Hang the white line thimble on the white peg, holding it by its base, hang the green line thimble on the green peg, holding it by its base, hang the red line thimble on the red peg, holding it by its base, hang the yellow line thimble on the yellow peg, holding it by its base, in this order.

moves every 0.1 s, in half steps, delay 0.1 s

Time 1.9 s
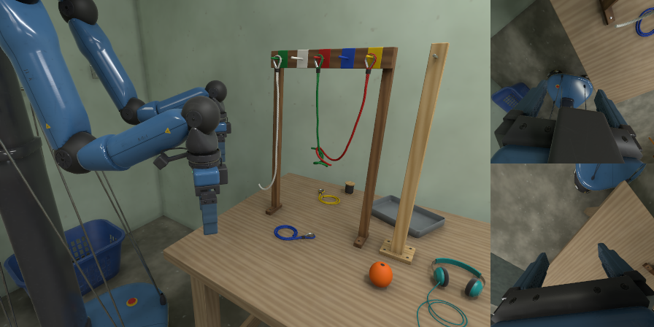C520 R481583386500600500478500597094e407548404 L477583495500600500522500403094e400543507

hold
L490502508500498500500
L474504521499494498500
L454508537499490498500
L434512552499488498500
L419514564499484498500
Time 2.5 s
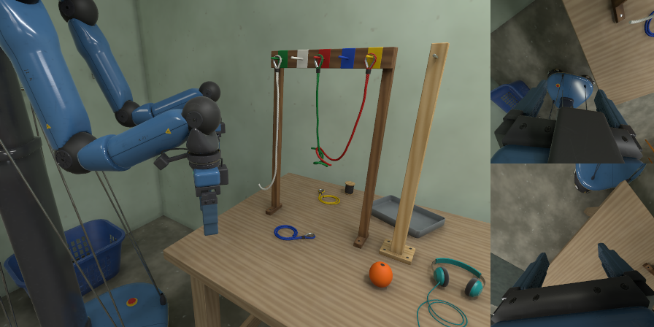C520 R481583386500600500478500597094e407548403 L470585500501600500528499404094e394545509

R498498501 L411514570499480498500
L413512565501482497500
L422508555502484499500
L441506541502486499500
L461504527502490499500
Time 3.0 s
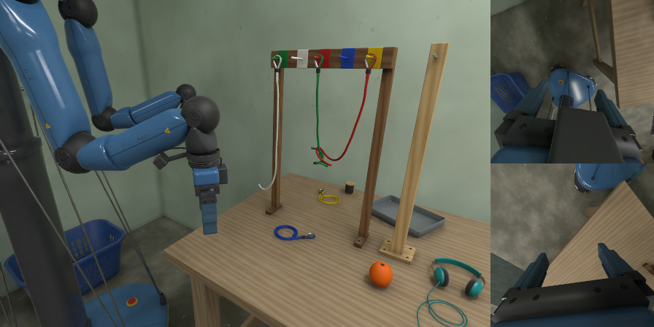C520 R481583386500600500478500597094e407548404 L447588517503600500543498410094e370550513

L480502514
L491500505
hold
hold
hold
B501502498
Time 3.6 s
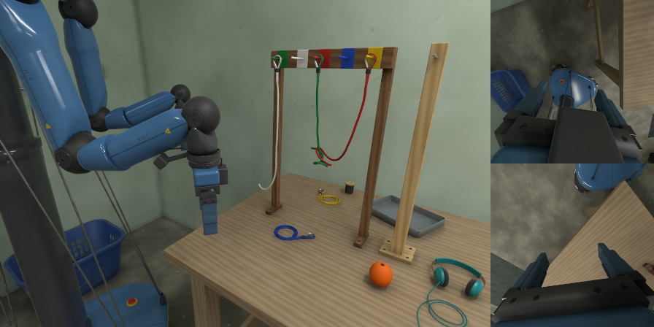C520 R481583386500600500478500597094e407548404 L443588520504600500546499411094e364550513

B504507491
B509514483
B514521475
B518528467
B522534459
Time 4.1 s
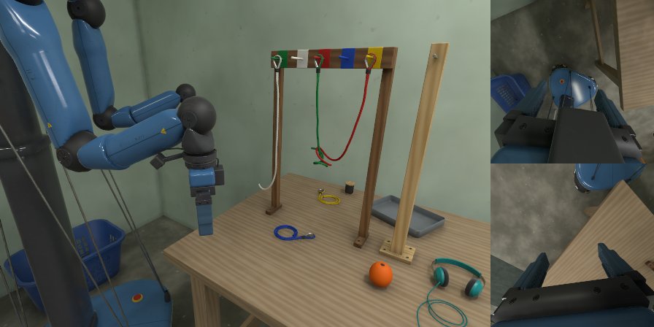C520 R479583386500600500484500599094e406548407 L450588522504600501540499408094e369550519

B526539452
B530543445
B533547440
B536550436
B538553433
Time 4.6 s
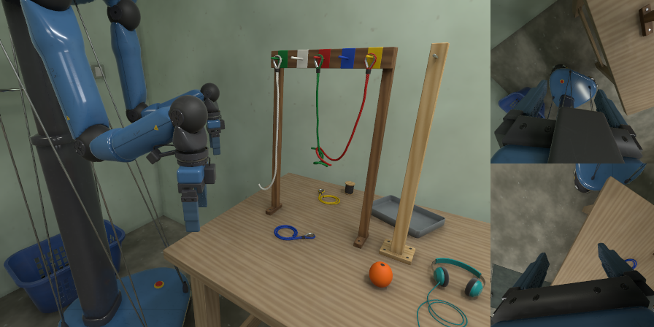C520 R474583389500600500504500600094e407548423 L473588528504600500521499402094e392550540

B539556430
B540557428
B540556428
B540556429
B539555430
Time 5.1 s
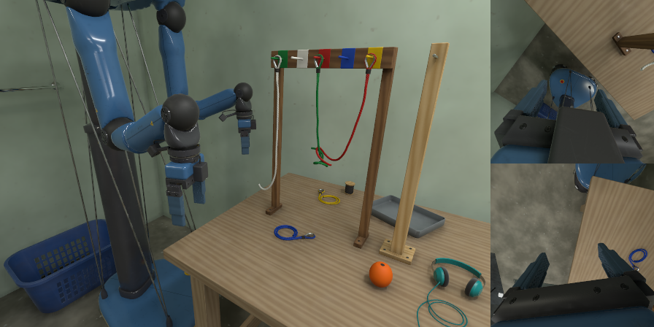C520 R469583394500600500531500595094e413548445 L505588528503600498494499400094e430550561

B537553433
B535550437
B533547442
B529542447
B525537453
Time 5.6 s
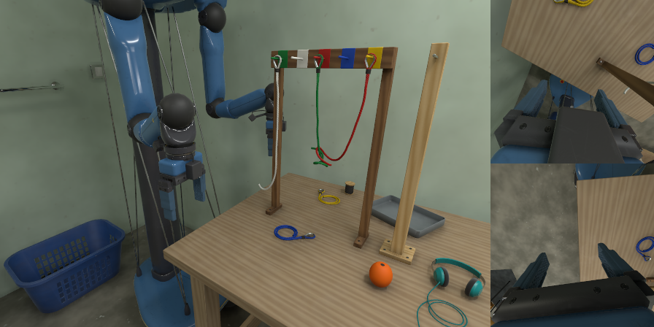C520 R466583399500600500553500585094e424548462 L533588521503600498470499405094e469550571

B521532460
B517526468
B512519476
B508513484
hold
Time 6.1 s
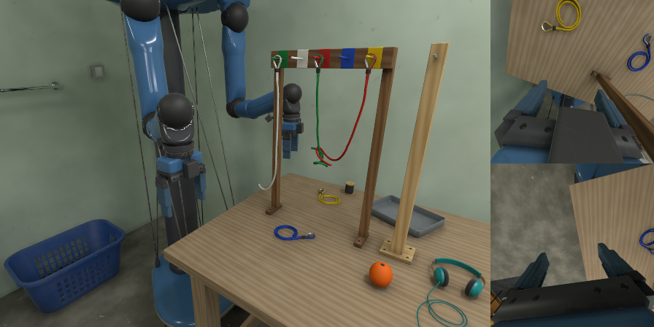C520 R465583402500600500563500577094e432548471 L547588514502600498458499409094e491550572

hold
hold
hold
hold
hold
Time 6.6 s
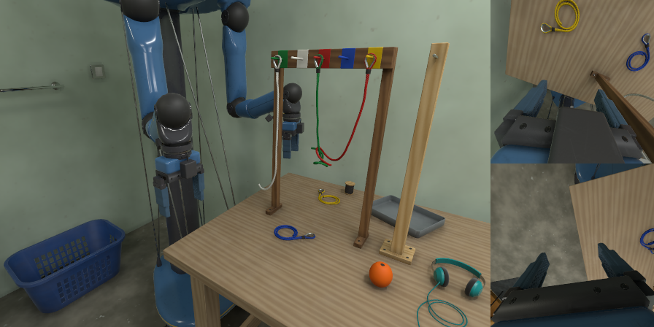C520 R464583402500600500564500577094e432548472 L547588513503600498457499410094e493550572

R511498507502506495460
R518498515505512490460
R527496522507518485460
R539492530511526479460
R551488539518532474466
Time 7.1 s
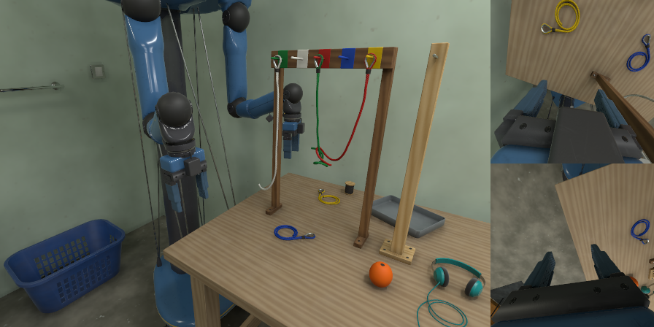C520 R470582407512599505573488567055e432549473 L547588513503600498457499410094e493550572

R561482548526538471500
R565474553532540471500
R563466553534540472500
R561458554540540474500
R557452555544538475500
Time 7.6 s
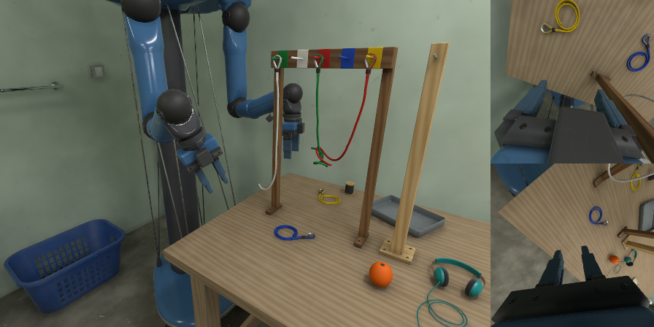C520 R485576419538590520584457533036e431549475 L547588514503600498457499410094e493550572

R553444557547534478500
R551438556549532482500
R546430553553528487500
R541424553555524488500
R534420551557522492500
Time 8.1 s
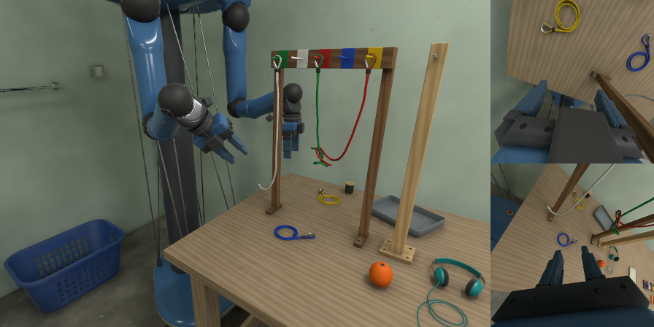C520 R499559434561568542578441482036e430549477 L547588514503600498457499410094e493550572

R528418552560520495500
R523414549561516497500
R520410548561512497500
R522408547559510499500
R526404546559510499500
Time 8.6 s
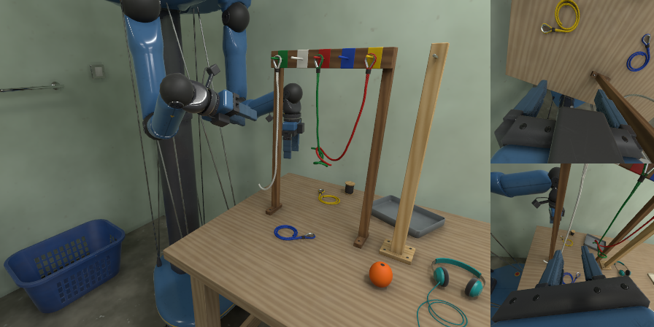C520 R506536448571537560571460441036e431549476 L547588514503600498457499410094e493550572

R526406541557508498500
R526412540555506499500
R523426534547504500500
R522442530536502499500
R520462525523502498500
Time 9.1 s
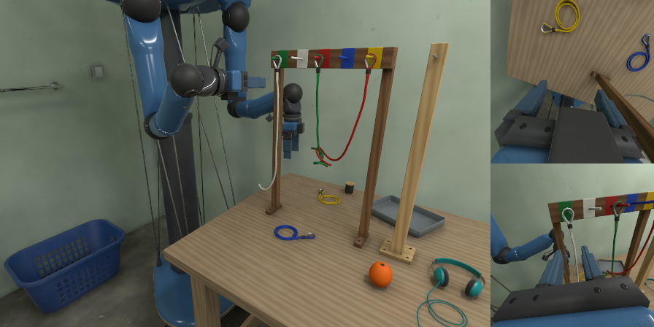C520 R513512460574505567567496426036e431549478 L547588514503600498457499410094e493550572

R517478517512500498500
R510490509506500500500
hold
hold
hold
hold
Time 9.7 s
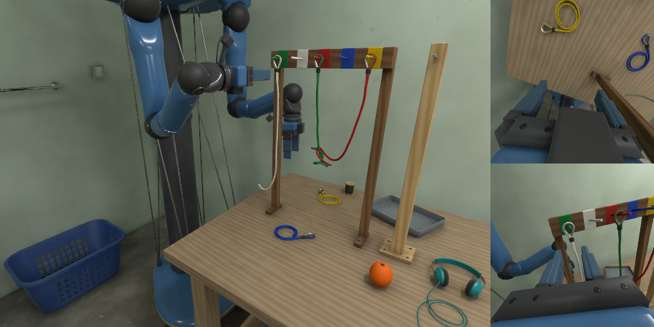C520 R516509462575500566566500425036e431549479 L547588513503600498457499410094e493550572

R514500514
R529500527
R539500535499498498500
R542500538
R539500535
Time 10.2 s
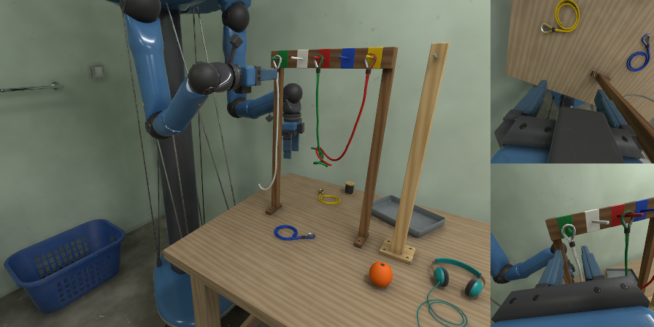C520 R522510468574500567567500426036e432549480 L547588514503600498457499410094e493550572

R533498530500500500464
R523498521
R513500512
hold
hold
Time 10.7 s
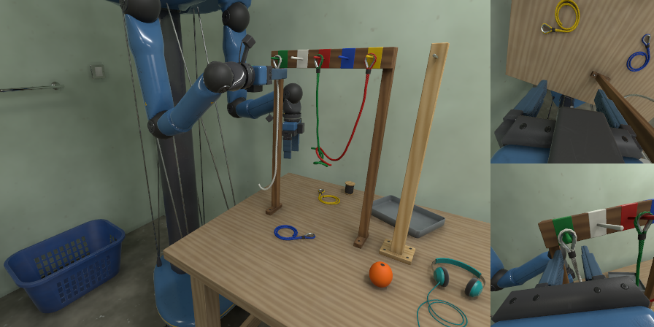C520 R529509474574500567567500426032e434549481 L547588514503600498457499410094e493550572

hold
hold
hold
hold
hold
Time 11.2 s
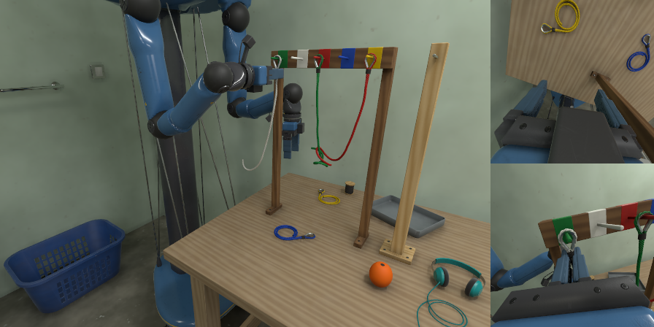C520 R529510474574500567567500426010e433549481 L547588514503600498457499410094e493550572

R499494498
R495488493
R485490482
R476494471
R471496464
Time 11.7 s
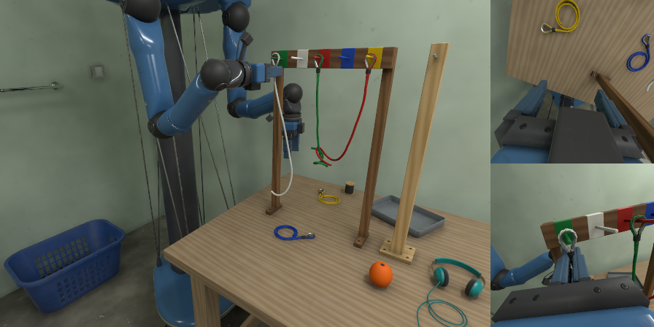C520 R526508470574500567567500426010e434549479 L547588514503600497457499410094e493550572

R474496459
R493496452
R516496445
R539498445
R553500454
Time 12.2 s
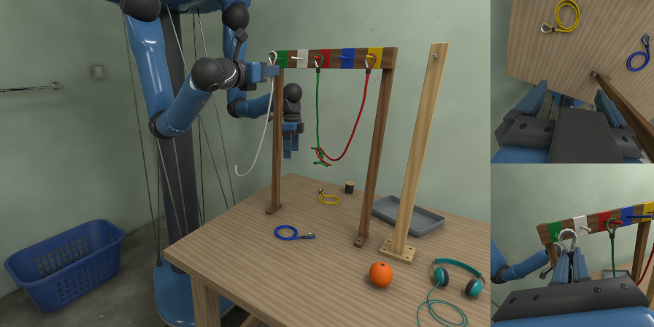C520 R527507457574500568568500426010e440547470 L547588514503600497457499410094e493550572

R549502477
R533500498
R515500507
hold
hold
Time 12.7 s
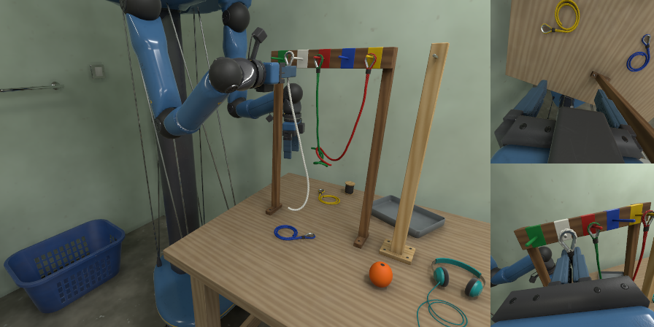C520 R535507455574500567567500426010e444545467 L547588514503600498457499410094e493550572

hold
hold
hold
hold
R498498501
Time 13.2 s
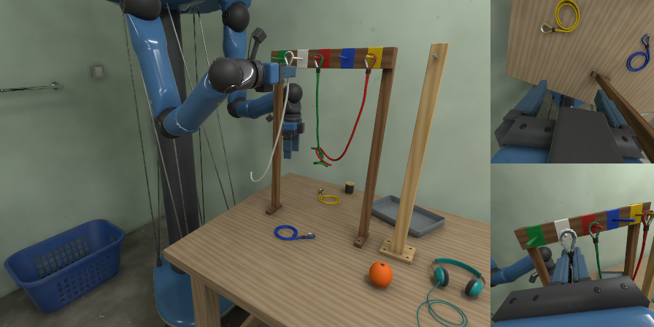C520 R535507454574500567567500426010e444545467 L547588513503600498457499410094e493550572

hold
hold
hold
hold
hold
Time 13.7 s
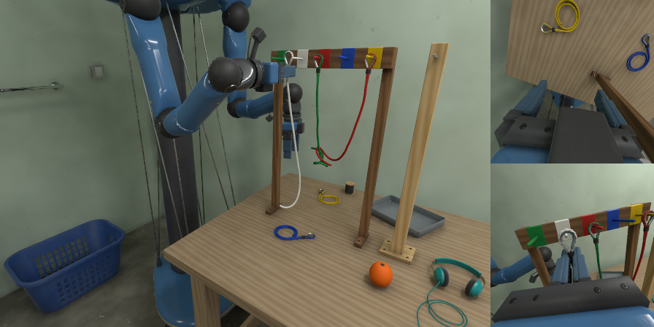C520 R535507454574500567567500426010e444545467 L547588513503600498457499410094e493550572

hold
hold
hold
hold
R501500504
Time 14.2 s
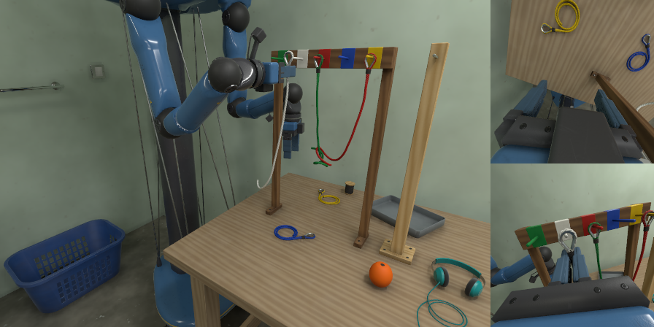C520 R535507454574500567567500426010e444545467 L547588514503600498457499410094e493550572

R504498509
R508498516
R511500519
R514502520
R517502522
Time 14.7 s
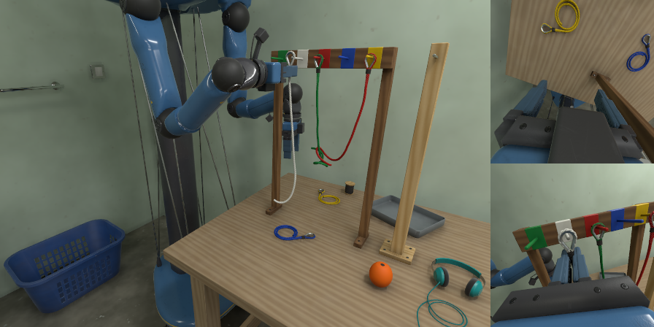C520 R537507459574500567567500426010e444546469 L547588514503600498457499410094e493550572

R517502523
R518502525
R517500522
R513500517
R506504511
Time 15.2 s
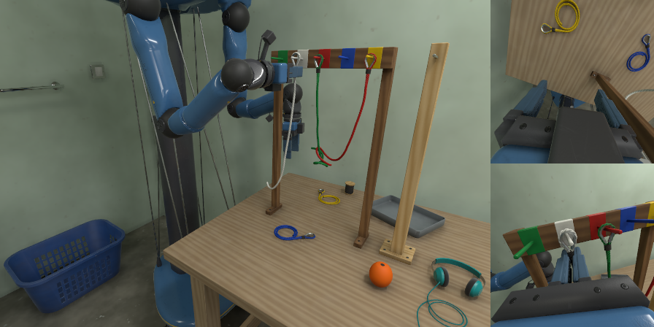C520 R541508464574500567567500426010e445546471 L547588514503600498457499410094e493550572

R502508506500500500526
R501506502
hold
hold
R500500500
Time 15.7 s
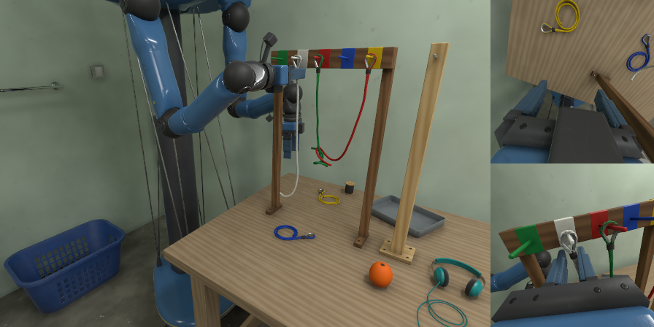C520 R542509465574500567567500426030e445546471 L547588513503600498457499410094e493550572

hold
hold
hold
hold
R497500497
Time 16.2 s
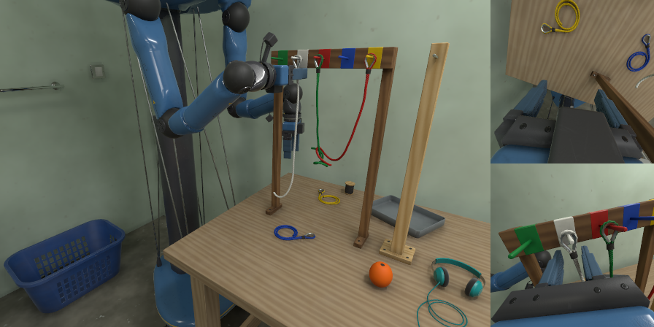C520 R542509465574500567567500426036e445546471 L547588514503600498457499410094e493550572

R485500489
R473500474
R465498453
R470500437
R510500436
